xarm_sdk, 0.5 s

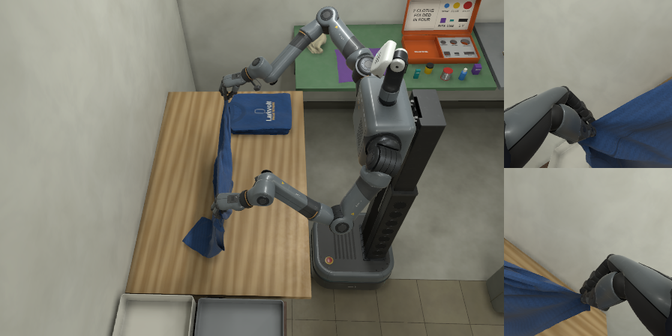R 678 -258 397, 31 2 -95, 95 3 31, 0, tips 16 40 124, 24 51 125, 6 52 125, -13 47 121. L 662 321 379, 38 1 -93, -93 -3 -38, 0, tips 16 -38 125, 24 -54 125, 6 -52 127, -13 -48 121. Base. Camera 443 1104 1758, 6 -58 -81, -100 -4 -5
right.set_servo_cartesian([678.3, -258.5, 397.2, 161.7, -0.4, 92.2])
right.set_gripper_position(0)
right.move_thumb(15.7, 39.7, 124.2)
right.move_index(23.8, 50.5, 125.0)
right.move_middle(5.6, 51.7, 124.6)
right.move_ring(-12.6, 47.5, 120.7)
left.set_servo_cartesian([661.7, 320.7, 378.7, -157.7, 0.2, -88.4])
left.set_gripper_position(0)
left.move_thumb(16.1, -37.7, 124.5)
left.move_index(24.1, -53.7, 125.3)
left.move_middle(5.6, -52.4, 126.8)
left.move_ring(-12.6, -47.8, 121.3)
base.move(0.0, 0.0, 0.0)

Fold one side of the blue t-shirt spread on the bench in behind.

right.set_servo_cartesian([696.5, -257.0, 413.2, 159.7, -0.6, 91.8])
right.move_thumb(20.6, 71.0, 109.8)
right.move_index(21.9, 32.0, 116.3)
right.move_middle(5.6, 42.1, 119.9)
right.move_ring(-12.2, 47.5, 120.7)
left.set_servo_cartesian([677.3, 321.5, 382.4, -156.6, -0.1, -88.4])
left.move_thumb(21.1, -70.0, 109.9)
left.move_index(23.0, -35.0, 116.6)
left.move_middle(5.6, -39.2, 119.9)
left.move_ring(-13.1, -48.1, 121.3)
base.move(0.2, 0.0, 0.0)
